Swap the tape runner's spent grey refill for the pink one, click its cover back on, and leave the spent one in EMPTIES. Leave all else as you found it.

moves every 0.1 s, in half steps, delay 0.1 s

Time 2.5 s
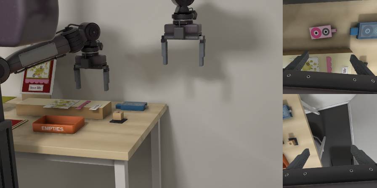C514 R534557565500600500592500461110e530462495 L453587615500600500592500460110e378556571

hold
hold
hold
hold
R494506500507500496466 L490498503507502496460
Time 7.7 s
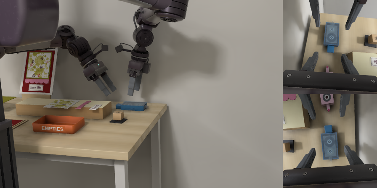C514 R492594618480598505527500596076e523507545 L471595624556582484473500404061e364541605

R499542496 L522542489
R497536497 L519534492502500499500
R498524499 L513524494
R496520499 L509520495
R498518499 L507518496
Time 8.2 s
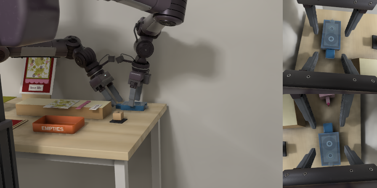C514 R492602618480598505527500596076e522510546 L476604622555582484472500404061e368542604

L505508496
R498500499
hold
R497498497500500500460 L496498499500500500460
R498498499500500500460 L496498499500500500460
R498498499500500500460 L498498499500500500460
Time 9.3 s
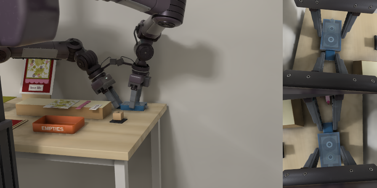C514 R492604618480598505527500596053e521511546 L477606622555582484473500404025e370542603

R498498499502500499490
R498498499500500500490
R498496499
R498486499 L498500499
R498474499 L498502499
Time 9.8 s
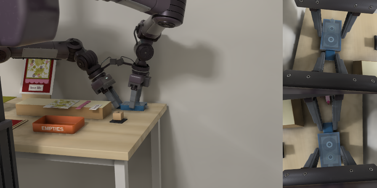C514 R492604618480598505527500596053e521511546 L477606622555582484473500404025e370542603

R496466499
R499466498 L498502499500500500533
R498466499 L498500499
R496464495 L498498499
R494460473
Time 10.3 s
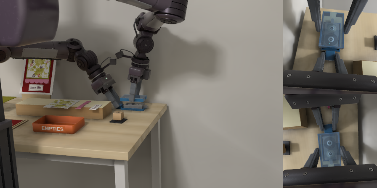C514 R492596618480598506527500596053e523508545 L477606622555582484472500404029e370542603

R490460447
R485472421
R482484407 L497494497501500502500
R481490403 L501482498502500508500
R481490401 L511468497504500513500
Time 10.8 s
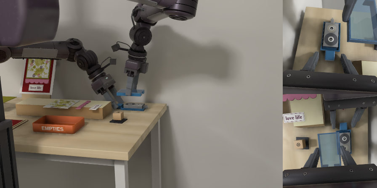C514 R489588602480598506527499596053e530505531 L477605622555582484472500404058e370542603

R481490401e517478430 L536466489505500517500
R483490403 L557472483506500519500
R483490403 L559480482505500515500
R481492401 L543492485
R479496404 L520498492501500504500
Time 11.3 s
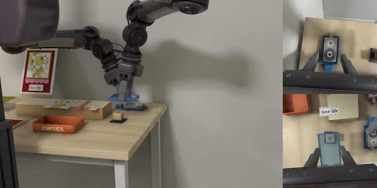C514 R484586575480598506527500596053e534500509 L489598619542590488472500404058e387533604

R479506408 L506496498
R485534429
R492560452 L498498499
R497562476
R498548492
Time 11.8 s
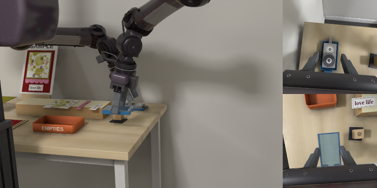C514 R480593554480598506527500596053e532495494 L492598618540591488472500404058e392531604

R498524499
hold
R497498497
hold
R498502499 L498500499
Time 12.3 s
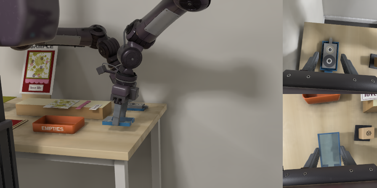C514 R480600553480598506527500596053e532497495 L492598618540591488472500404058e392531604

R498514501 L498510499
R500528500 L498520499
R500530500 L497524497
R498522499 L497520497
R498512499 L496510499
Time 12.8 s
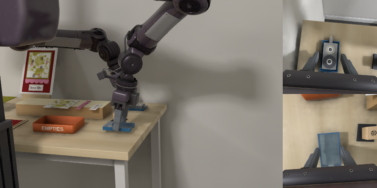C514 R480605553480598506527500596053e532500496 L492602618540591488472500404058e392532603

L496502499
hold
R498498499500498500515 L498498499501500498478
L498498499
L498498499500498500500
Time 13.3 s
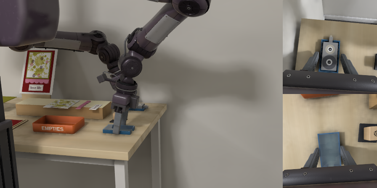C514 R480606553480598505526500596053e532500497 L492604618541591489472500404058e392532602

hold
L498496499500500500500
hold
hold
hold
L498496499500500500496
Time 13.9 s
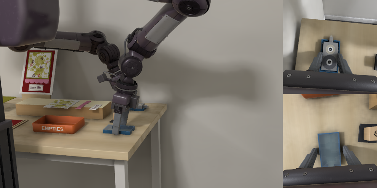C514 R480606553480598505526500597068e532500497 L492604618541591489473500404040e392532602

L498486499
R498496499 L498472499
R498480499 L498458499
R498460499500502500494 L493450496
R497440503 L474442491
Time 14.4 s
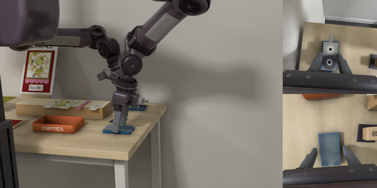C514 R480604553479598505526500596068e532500496 L492597618541591489473500404040e391532603

R493430511499500498500 L452438485
R482434537499498496500 L429452480
R471450563498498494500e507526579 L414472478e427516520
R464472582498498494500 L407488476e412502533
R463490591498496492500 L404494473e405488537
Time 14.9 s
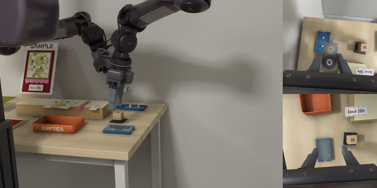C514 R476588563482598505526500597062e533499502 L476585613541591490473501404040e378536607

R462498589498496492500e483530624 L403496471e402478536
R461498587498498494500e477502624 L403494471e404466533
R461498587500498492500e469480626 L403494469e402456529
R462498589500498492500e460466623 L403494469e404452523
R462498589500498492500e452464613 L408496471e410466506
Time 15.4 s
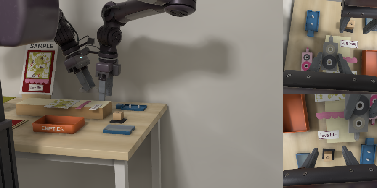C514 R466588591490599502523500597062e526501543 L447583605541591489473501404040e345526617

R462498589500498494500e444464605 L417496475e420482491
R462498589498498494500e436476592 L433496478
R464498588498498492500e431488582 L454496485
R463500586500498494500e424488575 L477498492
R465502586500498494500e417480571
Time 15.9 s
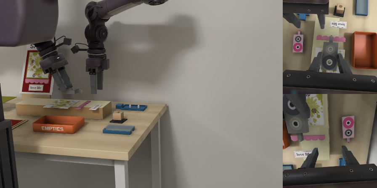C514 R456588614496600500521501598062e512495564 L431583601541591489473500404040e330523615

R469516578500496494500
R473532564501498496500
R484540536501500498500
R495538512501500498500
R502524501
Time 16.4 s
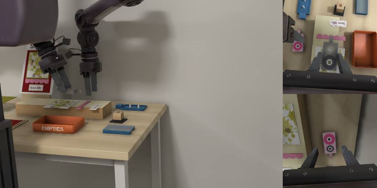C514 R449595631500600499520501598062e493496578 L431583601541591489473500404040e330523615

hold
R501500498
hold
hold
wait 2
R503498495 L503500497
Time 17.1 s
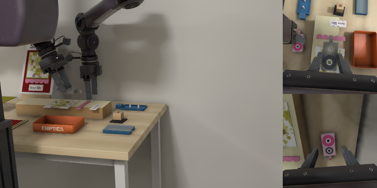C514 R450597631500600500520500598062e492498578 L431583601541591489473500404040e330523615

hold
R503498497
hold
hold
R499514496
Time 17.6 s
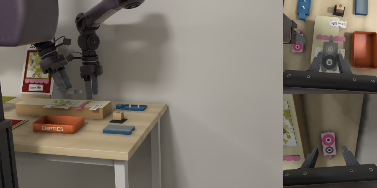C514 R450597631500600500520500598062e492498578 L431583601541591489473500404040e330523615

R496528493
R496530493
R497524497
R499520498
R501518498
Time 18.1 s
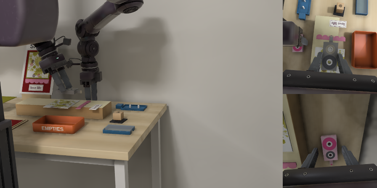C514 R449604630500600500520500598062e490501578 L431583601541591489473500404040e330523615

R501510498
hold
hold
R501498498500498500473
hold
hold
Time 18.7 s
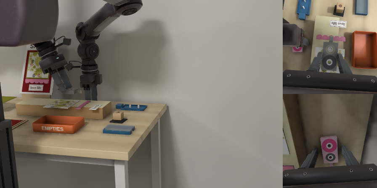C514 R449606630500600500519500598062e489503578 L431583601541591489473500404040e330523615

hold
hold
hold
hold
hold
R501488496
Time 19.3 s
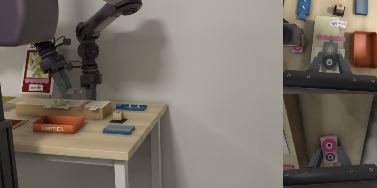C514 R449606630500600500519500598039e489503578 L431583601541591489473500404040e330523615

R501470496
R507452496
R520438492500502500500e531462491
R545442484501504502500e545462484
R578462474498504501500
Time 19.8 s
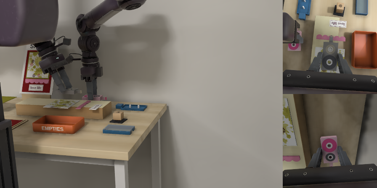C514 R451596630500600500520500598039e494497577 L431583601541591489473500404040e330523615

R598480471498506501500
R601486469500506500500
R597490469500506500500
R593490470500506500500
R578498474
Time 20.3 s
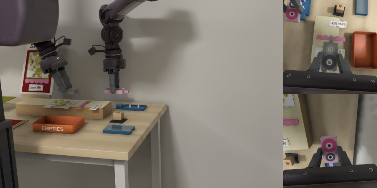C514 R476590622500600500525500597039e512492565 L432583601541591489473500404040e330523615

R552512484500502500500
R526518490e506502492
R511510495
hold
hold
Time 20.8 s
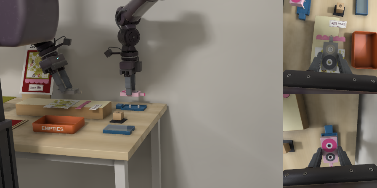C514 R489592619500600500527500596039e518491558 L432583601541591489473500404040e330523615

hold
hold
hold
R498500499
hold
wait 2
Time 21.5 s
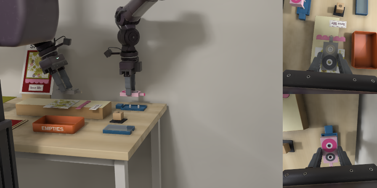C514 R489592619500600500527500596039e518491558 L432583601541591489473500404040e330523615

R505514496
R513530494
R513532494501500498500
R510526497
R505522496
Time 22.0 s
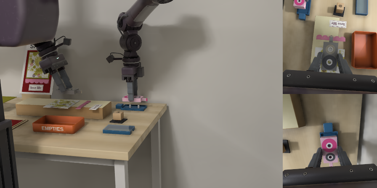C514 R491598618501600500527500596039e518494558 L432583601541591489473500404040e330523615

R501516498
R499514498
R499514498
R499514498
R499512498
